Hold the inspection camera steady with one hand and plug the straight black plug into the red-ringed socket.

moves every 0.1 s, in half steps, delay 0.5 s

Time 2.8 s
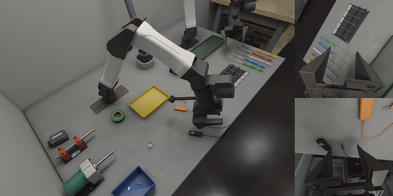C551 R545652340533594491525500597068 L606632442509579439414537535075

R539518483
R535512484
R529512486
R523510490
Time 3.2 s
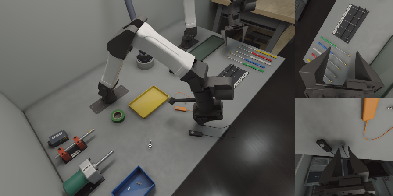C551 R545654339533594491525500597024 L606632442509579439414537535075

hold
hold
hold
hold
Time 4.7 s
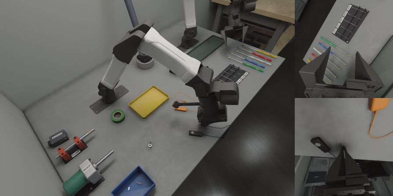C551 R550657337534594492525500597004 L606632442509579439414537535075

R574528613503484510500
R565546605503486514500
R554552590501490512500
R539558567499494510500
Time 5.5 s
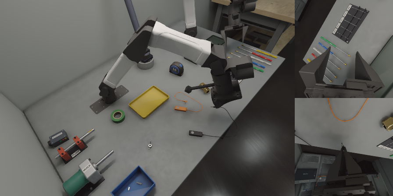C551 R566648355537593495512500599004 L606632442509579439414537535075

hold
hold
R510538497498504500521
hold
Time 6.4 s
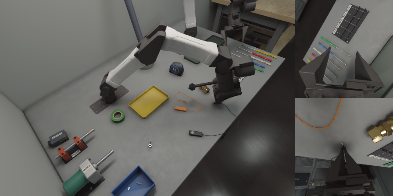C551 R571657366533594499507499600013 L606632442509579439414537535075

R480388477495506492500 L497486406528548498500
R465362461496512494500 L490482379537560493500
R446360438496520494500 L475484368541566489500
R432378413494528494540 L457488371543568485500
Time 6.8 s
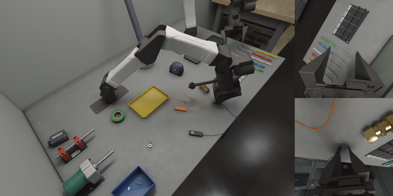C551 R571657367533594499507499600025 L606632442509579439414537535075

R422408386494536494540 L440494378543564485500
R413438372494542496540 L430498387543562483500
R401462367494548498526 L421504394541558481500
R397470369494550498500 L417510398538556479500
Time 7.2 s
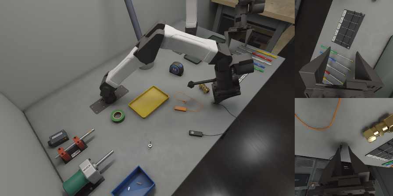C551 R568653366532595498508499600025 L605630431499583444423535554075

R394468374492550493500 L419526400534550478500
R394460380491550489500 L423542400530544478500
R392454384489552487500 L431558393524536478500
R385454390489552487500 L438572387518530477500
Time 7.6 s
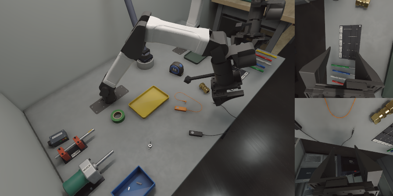C551 R561637353537593492520500598067 L599626409490591459449531581075

R379458399489554487500 L438580389513528479500
R372464409489554489500 L435586393512524479500
R365468420489554491500 L435588401509522481500
R361470428489554491500 L436588411507520482500
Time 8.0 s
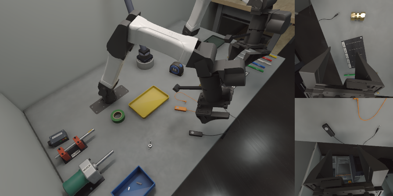C551 R545636334531594484542502591075 L586627391490596473476524594075

R354472438489556491500 L452586439507514486500
R347472445486558493500 L470580468509508491500
R343476457486558493500 L489560489
R340478469486560495500
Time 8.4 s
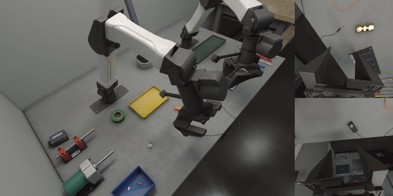C551 R527632319529592474563502578075 L576637376494598481495518598075

R339484481486560495500
R338486493486562495500
R339490505486562495500 L504522500
R341492515486564497500
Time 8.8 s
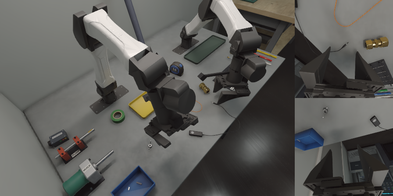C551 R506629310524590464580503560075 L566648366497599486507514599075

R343496531488566497500
R345502543490568499500
R346508551488570499500
R348512556488572501500
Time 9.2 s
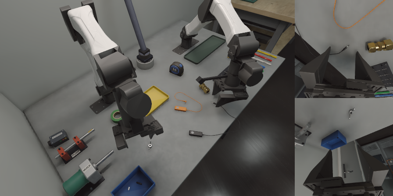C551 R483627307514588455594503535075 L566650365499599486507514599075

R350520554488574501500
R350528546488576501500
R351546534492578501500
R348562526496578502500
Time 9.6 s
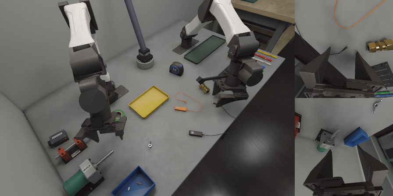C551 R460626310500586449600503505075 L566650365499599486507514599075

R350568520496578504500
R353568516492576505500
R360564518489572507500
R372556519485566509500
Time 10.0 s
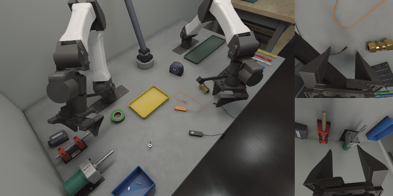C551 R438627318482583448596502471075 L566650365499599486507514599075

R401548513485550509500
R433540505487534509500 L502522502
R462528497
hold
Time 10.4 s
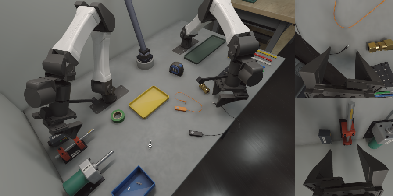C551 R417636323464584459578503438075 L566650365499599486507514599075

R486508493
hold
hold
hold
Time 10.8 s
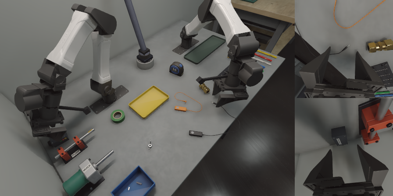C551 R402644327453582467559502419075 L566650365499599486507514599075

hold
hold
R490528505504502502491 L498514504504510500460
R483546507508500505500 L494508506504524502460
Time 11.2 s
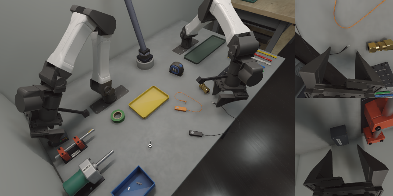C551 R400645326450580466557501418075 L566650365499599486507514599075

R480560505508498505500 L491506507502538504460
R478564500508496503500 L487506507502552504471
R474554492 L485506509502560504500
R471542484500496504500 L485508511504564504500
R475528482 L485508515504566504500
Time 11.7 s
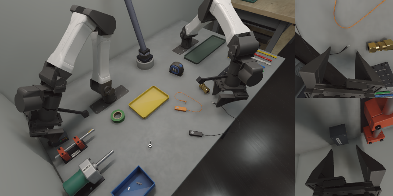C551 R400645326450579465557500418066 L566650365499599486508514599064

R483518487496496504500 L485510517504566504500
L485510517504560504500
L487512515504550504500
L496518504502536502500
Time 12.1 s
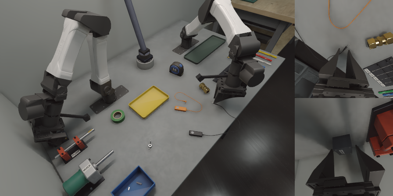C551 R398654327451582469558504418066 L566650365496599486526515596024

L507526492500524502500
L513536487
L517542485
L517544487
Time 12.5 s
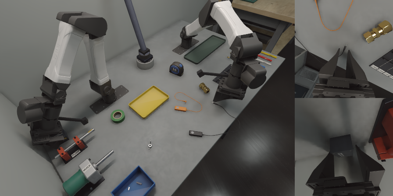C551 R396656324450580468558504419066 L565649367493599487548515586024

L517542485
L519538483
L521534479
L519530481
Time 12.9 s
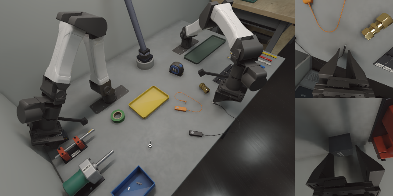C551 R395656324450580467558503419066 L567651366492599487557515581024

L517526483
hold
hold
hold
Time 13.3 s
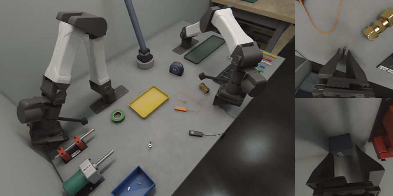C551 R395656324450580467558503419066 L568656366492599490558513580024

hold
hold
L515530483
R502510504502498500460 L515534483496500500476
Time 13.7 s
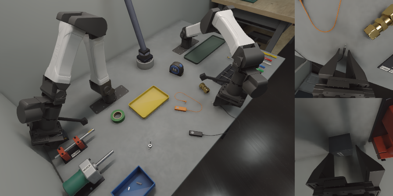C551 R395656324450580467558503419066 L568656365490599490558514580024

R502510504502498500460
R502510504502498500460
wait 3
R502510504500498498460
R502510504502498498490
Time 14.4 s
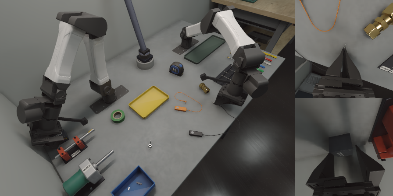C551 R395656324449580467558503419066 L568656365490599490558514580005

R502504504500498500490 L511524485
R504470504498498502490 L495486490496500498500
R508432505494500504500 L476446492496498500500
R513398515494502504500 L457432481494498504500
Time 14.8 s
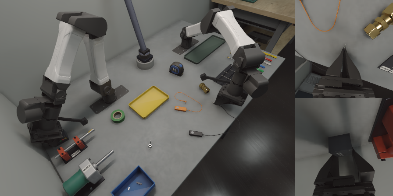C551 R395656324449580467558503419039 L568656365490599490558514580005

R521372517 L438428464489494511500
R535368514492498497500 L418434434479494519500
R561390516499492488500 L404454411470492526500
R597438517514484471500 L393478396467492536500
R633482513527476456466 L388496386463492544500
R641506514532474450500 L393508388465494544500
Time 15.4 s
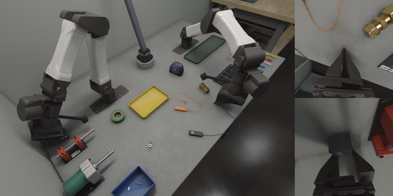C551 R397652325449580467558503419039 L568654365490599489558515580005

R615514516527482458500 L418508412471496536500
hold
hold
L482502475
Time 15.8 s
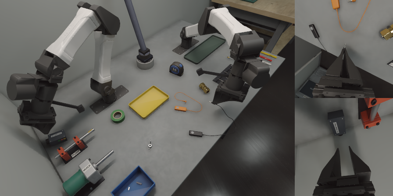C551 R400633324448576460560499420029 L558642354485595474556530577005

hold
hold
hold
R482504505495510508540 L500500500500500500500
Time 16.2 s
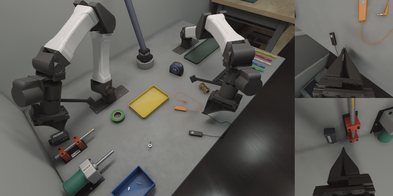C551 R416634325467588465570497428000 L547643343472588462549547573005

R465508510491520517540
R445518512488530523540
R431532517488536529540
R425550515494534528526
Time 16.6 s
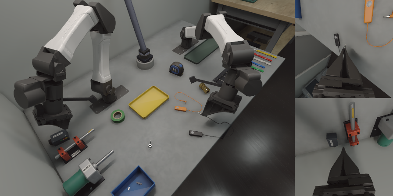C551 R417635327470590468569497428000 L546642341470586460547550572005

R425562509498528526500
R432566499
R441566488499514514500
R447560480495508510500
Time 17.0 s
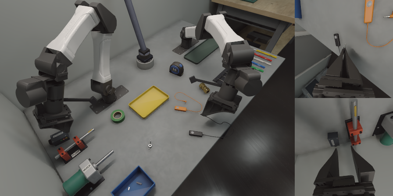C551 R415636329464588468565499424051 L546642341470586460547550572005

R452554475
R456548473
R460546473
R466538476
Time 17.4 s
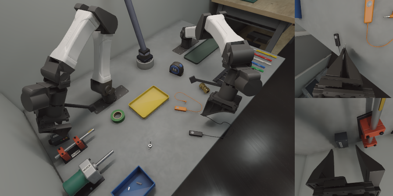C551 R407645331453585474555505417066 L546642341470586460547550572005

R473530480
R481522485
hold
hold
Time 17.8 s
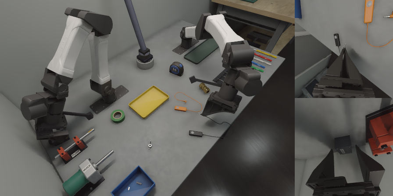C551 R401653329451584475552505415066 L546642341470586460547550572005

hold
R500510502
hold
hold
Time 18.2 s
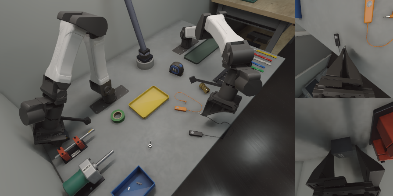C551 R398656327449582474552505415066 L546642341470586460547550572005

R496508498500496500500
R490504493498496502500
R489502491496496502500
hold
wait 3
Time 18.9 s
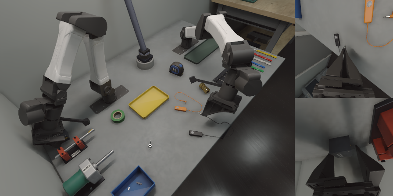C551 R397656326449581473552505415066 L546642341470586460547550572005

hold
R498506498500496500460
R498506498500496500460
R498506498500496500460
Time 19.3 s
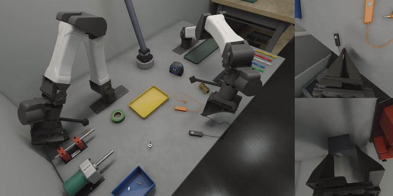C551 R396656325448581472552504415066 L546642341470586460547550572005

R498506498500496500460
R498506498500498498490
R498506498500498498490
R498506498500498498490
hold
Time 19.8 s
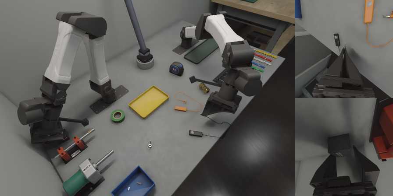C551 R396656325448580471553504415042 L546642341470586460547550572005

R500486498498500500500
R506450500494500504500
R512416507492502503500
R517384517
R527368516492502501500
R545378515494496494500
R577414515505490480500
R609458516518480465500
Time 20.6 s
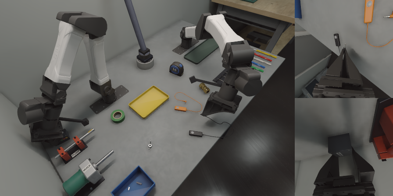C551 R396655326448581472553504415039 L546642341470586460547550572005

R640490510527472452500 L485506489498500506500
R662502509532468444500 L462516469493500516500
R674506512534466442500 L432516445482502529500
R681504519536468442500 L397508421469506544500
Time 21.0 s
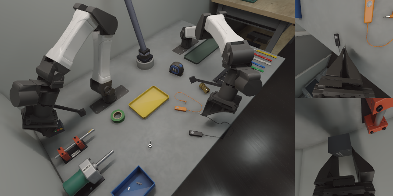C551 R398637326445576466554500416039 L546642341470586460547550572005

R683502525538470443500 L364504408460512555500
R680504529542472445500 L340498411454518563500
R678508528546476449500 L329492422451524569500
R677512526549478453500 L330488440451530569500
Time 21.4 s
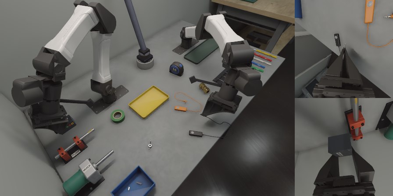C551 R415634325464587467565499424039 L546641341469586459546551572005

R677516522553480460500 L342484463453534567500
R675520520555484464500 L359484486458534561500
R673522522556488470500 L388474502463530548500
R672524530558490476500 L421454509468520534500
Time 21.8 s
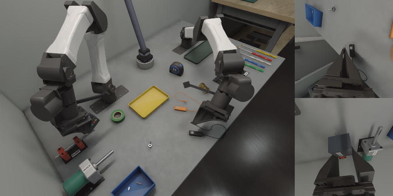C551 R439636327490597479578494438039 L531640330453570447537571560005

R658522537553492482500 L451444509473512520500
R632516537547496487500 L474446504479506513500
R596506533537502491500 L486446503
R560496524
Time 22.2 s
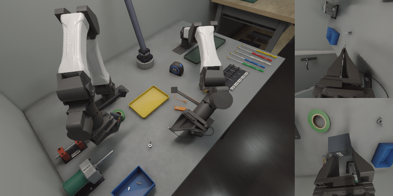C551 R462640330508600503586495449039 L511638324430543443522589540005

hold
hold
hold
hold
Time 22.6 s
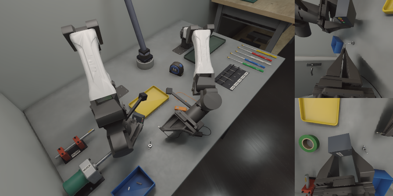C551 R483646334512595527590501457039 L504638325424532443516594532005

hold
hold
R512490501
hold
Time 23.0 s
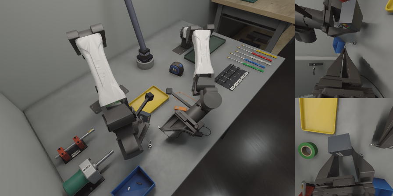C551 R487646336514593533590502456039 L504637325424530442515594529005

hold
L491458507492492501500
L491460509490480499500
L487458513488468497500
L483448511482460495500
L477436506476456494500
L478426502472456494500
L482426499472458496500
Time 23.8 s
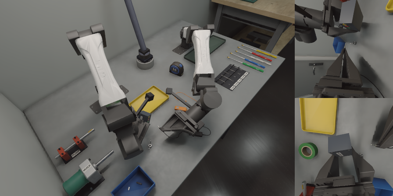C551 R487646336514593533589503455039 L504637325424530442515594529005

L488432497474462498500
L492440497478468498500
L494448500482474501500
L494452500484480501500
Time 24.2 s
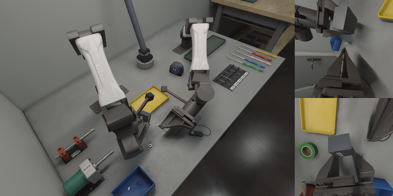C551 R487646336514593533589503455039 L503639329433534434514593533005

L492454499
L492454499488490503500
hold
hold
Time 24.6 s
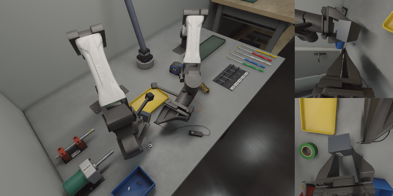C551 R487646336514593533589503455039 L499636331444531423513595528005

hold
hold
hold
hold
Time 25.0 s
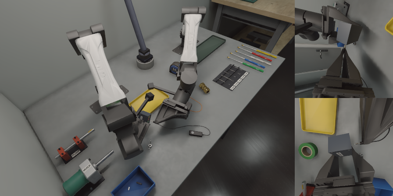C551 R487646336514593533589503455039 L499635331450529418513596527005

hold
hold
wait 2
R510492501504504498500 L487460507494502506500
R508494499502506500500 L483464509494504506500
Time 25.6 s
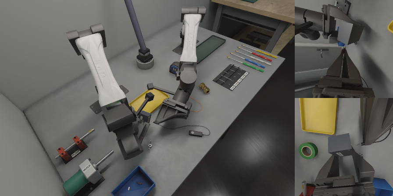C551 R487646336514593533589503455039 L499635331452529417512596526005

L481462511493506508500
R508494499502508500500 L479462511
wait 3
L483464509
L483464509
hold
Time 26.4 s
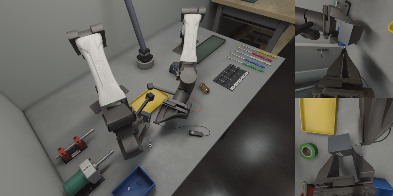C551 R488646336514593533589503454039 L499635331451528417512596526005

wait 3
R506494498
R506494498502504500500 L483466507492504503500
R506494498502506500500 L481464507
L481464509
hold
hold
R506494498
hold
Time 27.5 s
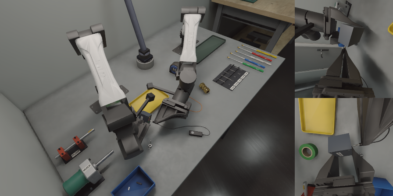C551 R488646336514593533588503453039 L498634331451528418511596526005

hold
hold
hold
hold
hold
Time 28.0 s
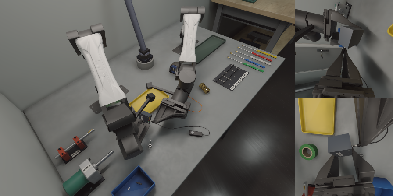C551 R488646336514593533588504452039 L498634331450528418511596525005

L485466509494504506500
L483468509496504506500
L481468511496506506500
L479468511
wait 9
R504492502504504500500 L481468513495508508500
R502490506506502500500 L481468515
hold
L477468516497510508500
R508490497500504496500 L462476525497516508500
R515492487494504494500 L441484540500524506500
R528490476491508487500 L414486560501534508500
R541490463485510481500 L388486582503544510500
R553488452482514475500 L363482603505554512500
R568484439478516468500 L343478621505562514500
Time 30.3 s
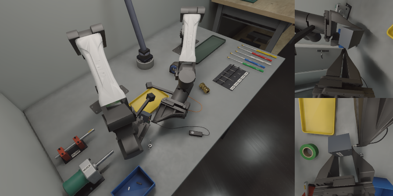C551 R487646336513593533588505452039 L497634332449527418511596525005

R588478422473520460500 L335476631505568514500
R607472405467524452500 L328472636505570514500
R609472401465526449500 L330474637507570515500
R607472405467524452500 L332474635
